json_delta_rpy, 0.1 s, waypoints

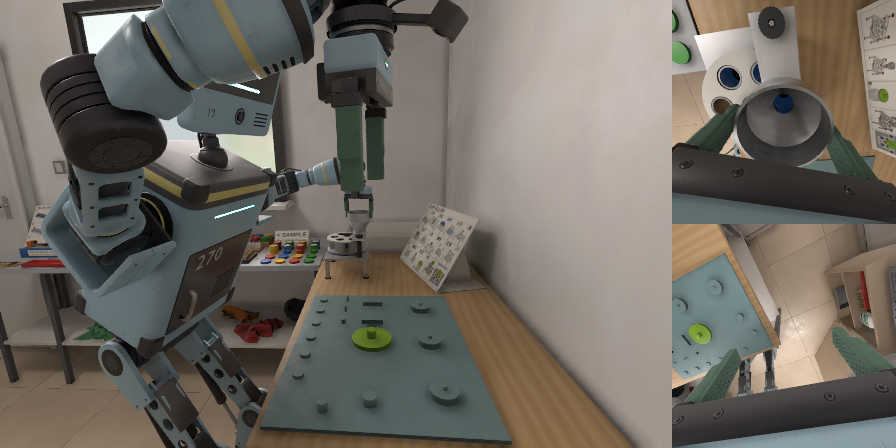R 569 -348 494, 0 0 -100, 0 -100 0, 110. L 317 681 248, 0 1 -100, 99 -15 0, 98. Base. Camera 644 -705 517, -29 93 -21, 96 29 -4

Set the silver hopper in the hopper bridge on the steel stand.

{"right": {"position": {"x": -0.6, "y": -0.6, "z": 0.7}, "rotation": {"roll": 0.1, "pitch": 0.2, "yaw": -0.1}}, "left": {"position": {"x": 0.0, "y": 0.0, "z": -2.0}, "grip": 0.80}, "base": {"forward": 0.1, "left": -0.3, "turn_left": 0.0}}
